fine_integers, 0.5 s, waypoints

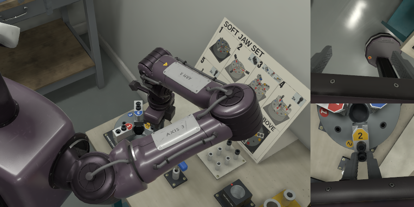R 419 -164 999, 0 0 -100, 100 5 0, 15. L 495 346 1214, 0 0 -100, 0 -100 0, 110. Base. Camera -191 -500 1973, 55 31 -78, 51 -86 1
41855,-16396,99893,-21633,-22756,5,1545,49540,34618,121351,31406,-8,-34,11000,0,0,0

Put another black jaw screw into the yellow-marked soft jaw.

41882,-16343,99907,-21633,-22746,31,2645,49527,34644,121369,31404,-8,-42,11000,3,7,1
